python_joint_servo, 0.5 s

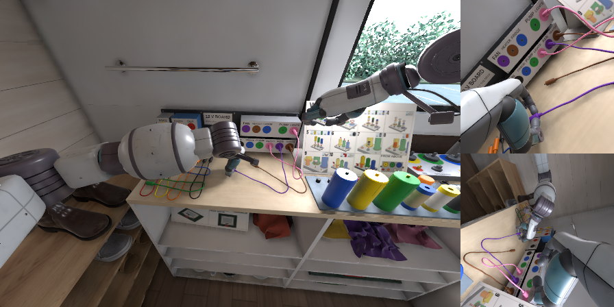R joints 149 75 -97 120 102 -49 -54, 708 -279 253, 64 -6 -77, 8 100 -1, 13, tips 24 35 134, 26 82 135, 8 54 93. L joints 113 33 -83 112 43 -83 57, 750 -6 17, 8 17 -98, -94 33 -2, 0, tips 24 -44 132, 27 -73 135, 9 -56 78. Torso joints 288. Base. Head 0 35. Camera 263 0 454, 81 0 -58, 0 -100 0
right.servo_j([2.592, 1.314, -1.689, 2.089, 1.778, -0.846, -0.939])
right.gripper.move(0.013)
right.move_thumb(0.024, 0.035, 0.134)
right.move_index(0.026, 0.082, 0.135)
right.move_middle(0.008, 0.054, 0.093)
left.servo_j([1.976, 0.570, -1.441, 1.963, 0.750, -1.447, 0.991])
left.gripper.move(0.000)
left.move_thumb(0.024, -0.044, 0.132)
left.move_index(0.027, -0.073, 0.135)
left.move_middle(0.009, -0.056, 0.078)
torso.move(0.288)
base.move(0.000, 0.000, 0.000)
head.move(-0.002, 0.619)

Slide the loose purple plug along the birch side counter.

right.servo_j([2.592, 1.313, -1.690, 2.089, 1.777, -0.847, -0.939])
right.move_thumb(0.025, 0.034, 0.133)
right.move_index(0.025, 0.082, 0.136)
left.servo_j([1.960, 0.674, -1.432, 2.112, 0.735, -1.561, 1.093])
left.move_thumb(0.026, -0.060, 0.125)
left.move_index(0.030, -0.056, 0.126)
